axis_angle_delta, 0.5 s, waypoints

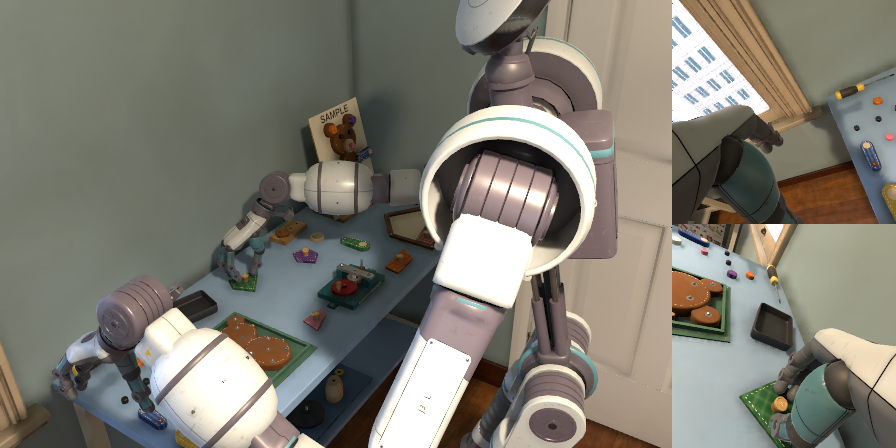R 735 -277 37, 0 0 -100, 73 68 1, 27, tips 21 34 153, 33 81 155, 9 82 154. L 624 397 241, 0 0 -100, -100 0 0, 119, tips 21 13 152, 30 -130 154, 6 -130 154. Base. Camera -64 1046 1045, 32 -81 -50, -94 -34 -4

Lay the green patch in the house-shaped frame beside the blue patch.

right position: 0.0 0.1 -0.7; rotation: 0.98 -0.10 0.19 0.1; gripper: 2.7; thumb: 0.0 0.0 0.0; index: 0.0 -0.1 0.0; middle: 0.0 -0.1 0.0
left position: 0.0 0.0 0.0
